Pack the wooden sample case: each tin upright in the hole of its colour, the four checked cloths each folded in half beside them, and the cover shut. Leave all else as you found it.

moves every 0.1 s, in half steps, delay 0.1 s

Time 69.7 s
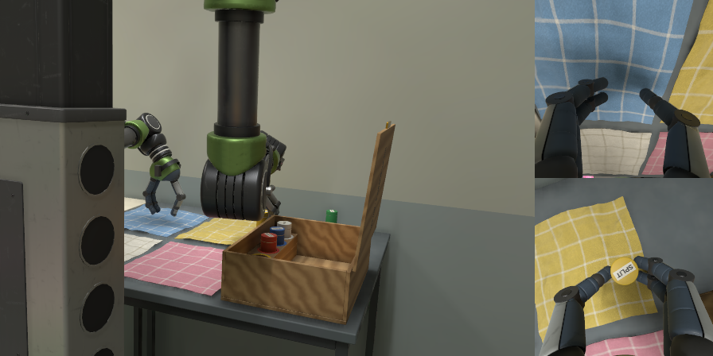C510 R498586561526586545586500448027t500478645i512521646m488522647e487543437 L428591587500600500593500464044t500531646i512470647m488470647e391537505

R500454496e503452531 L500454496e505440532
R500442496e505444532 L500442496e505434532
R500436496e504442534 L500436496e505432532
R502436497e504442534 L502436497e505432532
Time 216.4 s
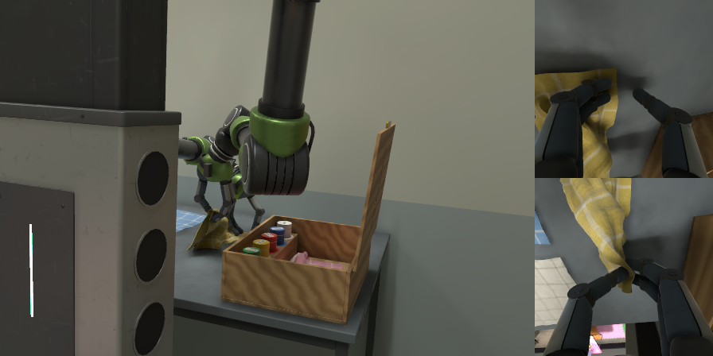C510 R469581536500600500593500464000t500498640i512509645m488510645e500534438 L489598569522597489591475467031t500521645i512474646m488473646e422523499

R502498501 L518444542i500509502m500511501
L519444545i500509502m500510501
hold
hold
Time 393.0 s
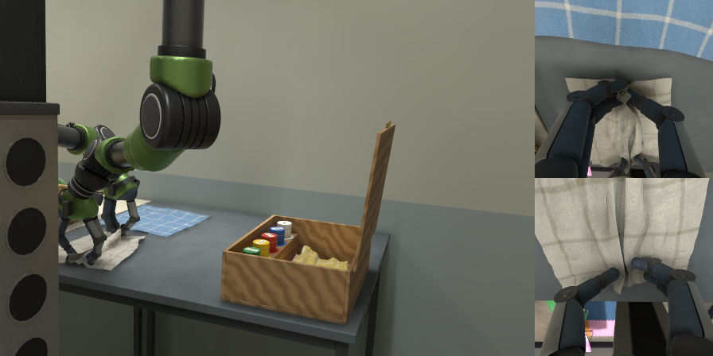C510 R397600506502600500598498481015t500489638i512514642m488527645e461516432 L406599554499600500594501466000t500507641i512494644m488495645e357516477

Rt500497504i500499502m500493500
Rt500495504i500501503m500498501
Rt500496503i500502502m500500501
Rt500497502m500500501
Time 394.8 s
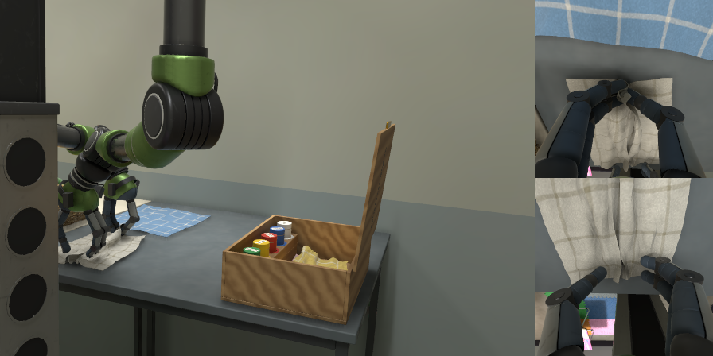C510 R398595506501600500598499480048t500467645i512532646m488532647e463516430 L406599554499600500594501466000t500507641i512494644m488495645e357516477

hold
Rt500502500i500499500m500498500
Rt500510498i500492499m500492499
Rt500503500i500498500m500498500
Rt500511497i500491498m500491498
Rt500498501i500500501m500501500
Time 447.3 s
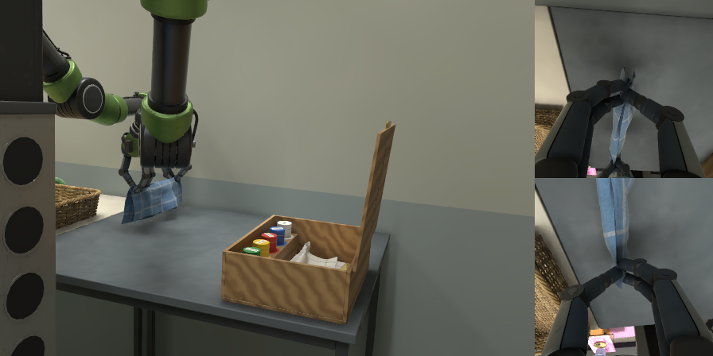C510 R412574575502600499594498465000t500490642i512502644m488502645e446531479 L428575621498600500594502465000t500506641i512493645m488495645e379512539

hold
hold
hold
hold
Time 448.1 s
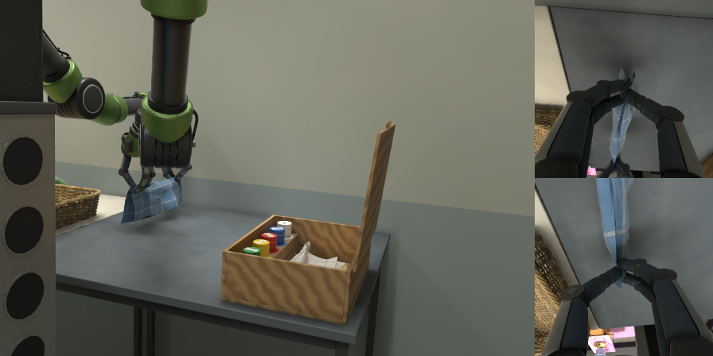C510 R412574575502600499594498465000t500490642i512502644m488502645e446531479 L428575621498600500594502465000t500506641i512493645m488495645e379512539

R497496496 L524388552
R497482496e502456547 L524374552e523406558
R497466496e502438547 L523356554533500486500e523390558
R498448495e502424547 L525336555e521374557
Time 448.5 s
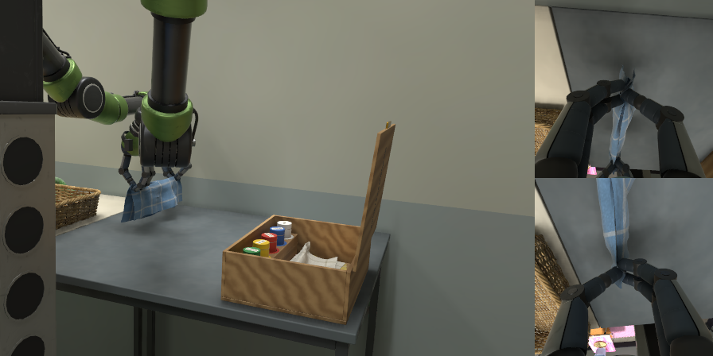C510 R412571575502600499594498465000t500490642i512502644m488502645e446529479 L428572621498600500594502465000t500506641i512493645m488495645e379510539

R498438495e501418548 L525324555e521370557
R498438495e501418548 L525326553e523370558
R497442496e501420548 L525330555e523370558
R497448496e501422548 L525336555e523372558
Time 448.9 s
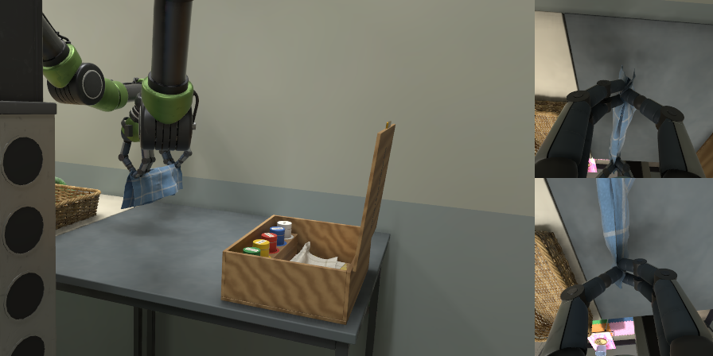C510 R412561575502600499594498465000t500490642i512502644m488502645e446520479 L428562621498600500594502465000t500506641i512493645m488495645e379502539

R497450496e502422547 L525338555535500487500e523372558
R497448496e502420547 L525336555e523370558
R497446496502500501500e502418547 L525334555e523370558
R497448496e502420547 L525336555536500485500e522368560
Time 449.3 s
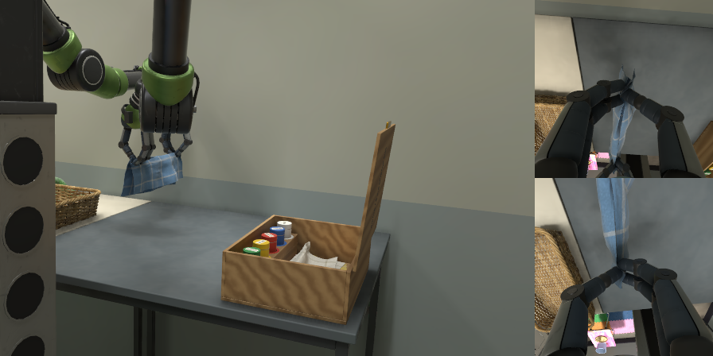C510 R412553575502600499594498465000t500490642i512502644m488502645e446511479 L428553622498600500594502465000t500506641i512493645m488495645e379493539

R497458496e502420547 L525346555e523368561
R497474496 L526362556
L526374556
hold
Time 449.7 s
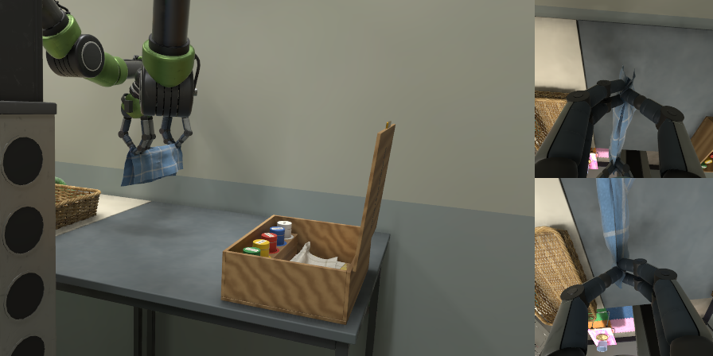C510 R412548575502600499594498465000t500490642i512502644m488502645e446505478 L428548621498600501594502465000t500506641i512493645m488495645e379487538

hold
B500499500
R497496496 B500492500
B500480500
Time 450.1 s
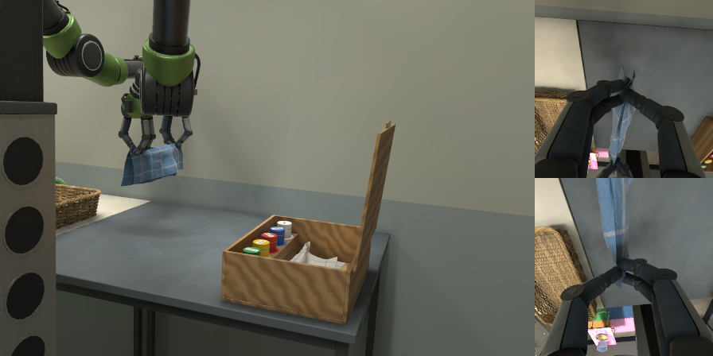C510 R412548574502600499594498465000t500490642i512502644m488502645e447505478 L429549621498600501594502465000t500506641i512493645m488495645e380487538

R503494495 B500466500
B501454500
R509486496 L539378554 B501445500
R504484500 B501441500
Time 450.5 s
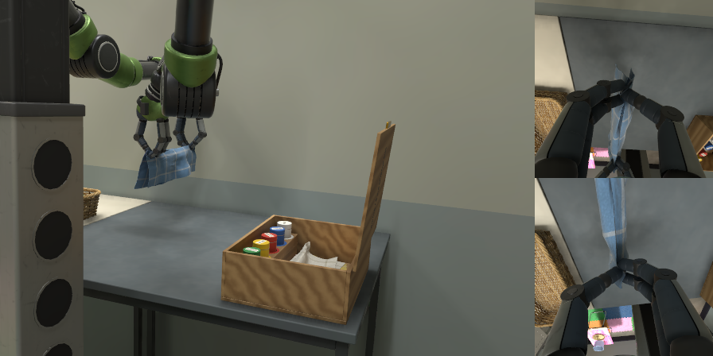C510 R430549567502600498594497465000t500490642i512502644m488502645e465505471 L447549614498600500594502465000t500506641i512493645m488495645e398487531

R496484503506498501500 B500440500
B500444500
B500452500
R489498499 B501463500
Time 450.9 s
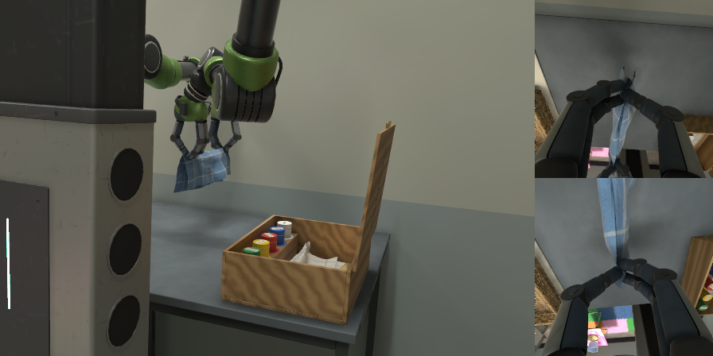C510 R454547559501600500594499465000t500490642i512502644m488502645e488505463 L471548605497600501594503465000t500506641i512493645m488495645e421487522

R488500500500500500500 B501475500
B500488500
hold
R489500499
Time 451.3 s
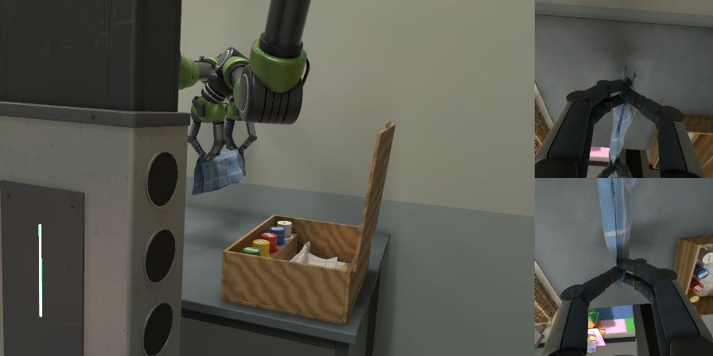C510 R461547557501600500594499465000t500490642i512502644m488502645e494505461 L478548603498600501594503465000t500506641i512493645m488495645e427487520

R493500496
hold
hold
hold
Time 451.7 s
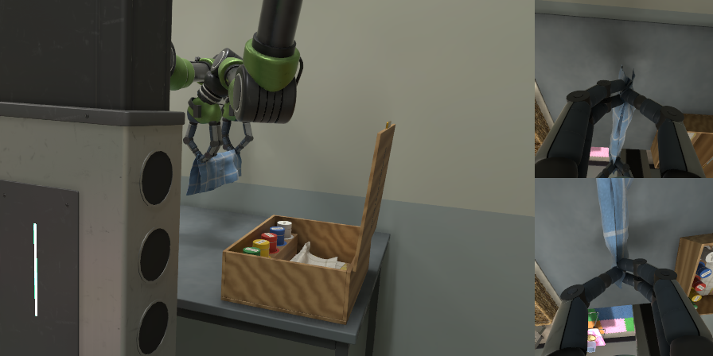C510 R459548557501600499594498465000t500490642i512502644m488502645e494505460 L476548604498600501594502465000t500506641i512493645m488495645e427487520

hold
hold
hold
L520390550
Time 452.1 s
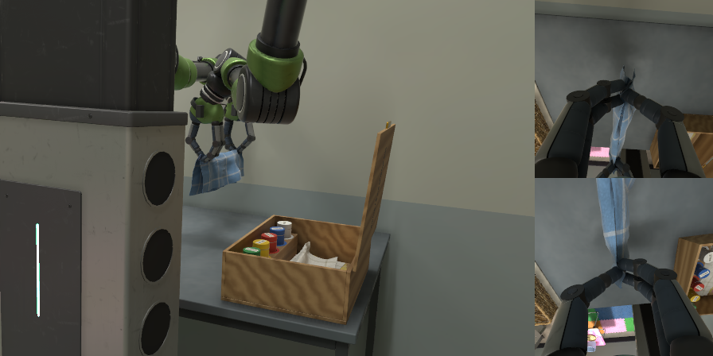C510 R460548557501600499594499465000t500490642i512502644m488502645e494505460 L477548603498600501594502465000t500506641i512493645m488495645e427487520

hold
hold
hold
hold
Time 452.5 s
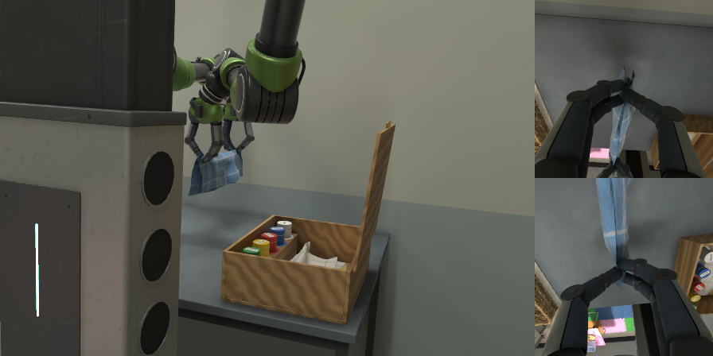C510 R460548557501600499594499465000t500490642i512502644m488502645e494505460 L476548603498600502594502465000t500506641i512493645m488495645e427488519

L524388552532500488500
R498496499
hold
hold
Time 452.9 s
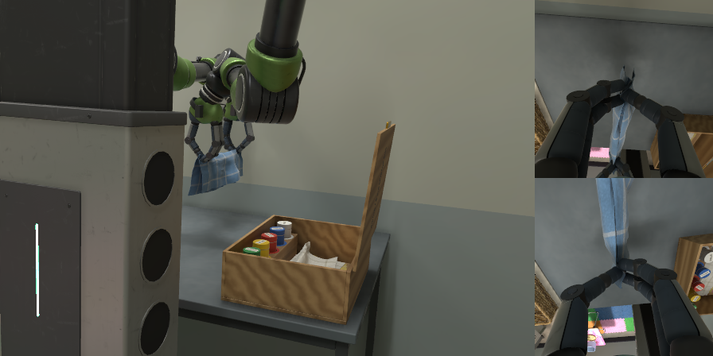C510 R460548557501600499594499465000t500490642i512502644m488502645e494505460 L476548603498600501594503465000t500506641i512493645m488495645e427488519

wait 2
R501496487 L526396540531500485500
R503498474 L526404523528500486500
R508500456 L528414499526500487500
R510500444 L529420482524498490500
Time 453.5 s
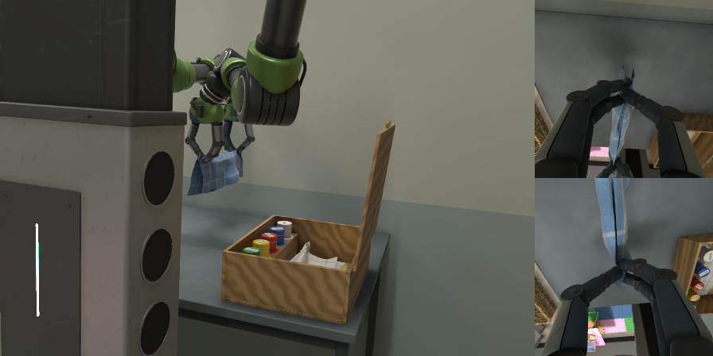C510 R461548554501600500594499465000t500490642i512502644m488502645e495507457 L477549600498600500594502465000t500506641i512493645m488495645e426490517

R513500436 L529426468521498491500
R513502432 L529434461519500490500
R514504430 L527442455517500491500
R513502432 L523450454514500492500
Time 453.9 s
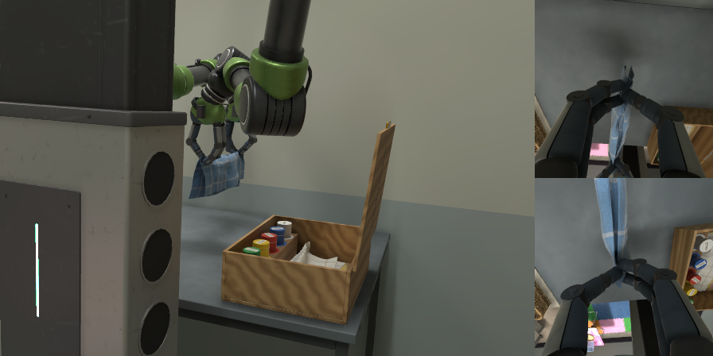C510 R463548543501600500594499465000t500490642i512502644m488502645e498511448 L479548589499600501594502466000t500506641i512493645m488495645e425498508

R512502433499498502500 L523456451
R512502433 L523462446510500494500
R513502432 L522468444508498493500
R513502432 L521472441507498495500
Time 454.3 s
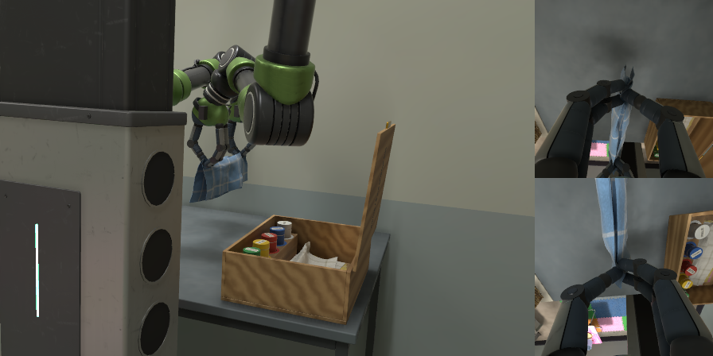C510 R465547533500600500594500466000t500490642i512502644m488502645e500514438 L482548579499600501594501466000t500506641i512493645m488495645e424503500

R513502432 L520476440505498496500
R513502432 L518480439
R513502432500498500500 L516484438
R513504432 L515490435504500497500
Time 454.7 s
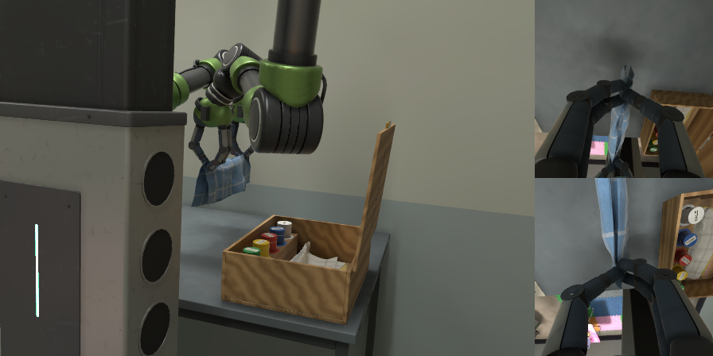C510 R468547522500600500594500466000t500490642i512502644m488502645e503516428 L484547568500600501594500467000t500506641i512493645m488495645e423507492

R513504432 L516492434
R513504432 L516496434501500498500
R513502432 L516498434
R513502432 L515502433498500499500
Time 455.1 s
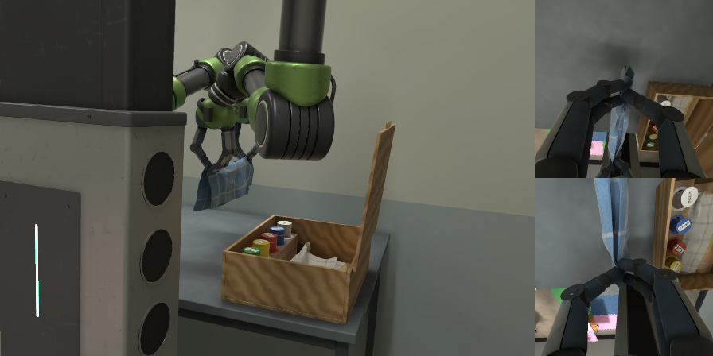C510 R471547511500600501594501467000t500490642i512502644m488502645e506516417 L486547557500600501594500467000t500506641i512493645m488495645e421510484

R513502432 L515502433
R513502432 L515502433
R512502433 L515502431499500502500
R510502432 L515502431
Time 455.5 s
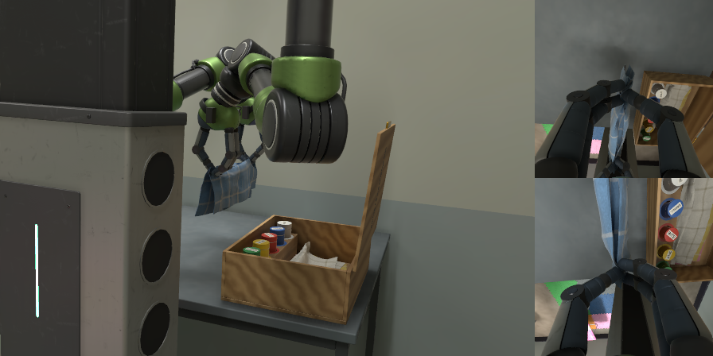C510 R473547500500600501594501467000t500490642i512502644m488502645e509516407 L489547546500600501594500467000t500506641i512493645m488495645e419512478

R510502432 L514502430
R510504432 L515502433
R510504441 L511502442
R506504453 L509502455
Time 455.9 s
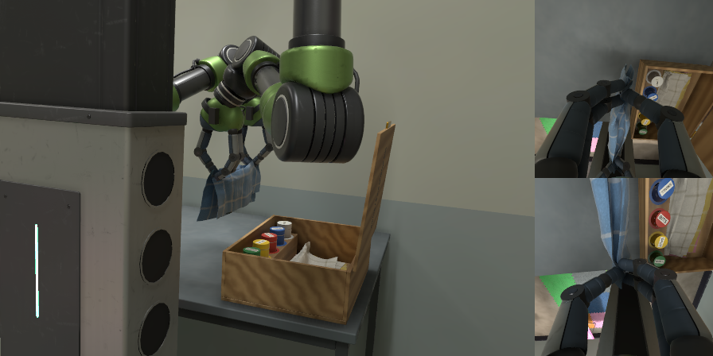C510 R476547490500600501594501467000t500490642i512502644m488502645e512514396 L491546536500600501594500467000t500506641i512493645m488495645e417514472

R500504470 L505502471
R497504485498500499500
R495504493
hold
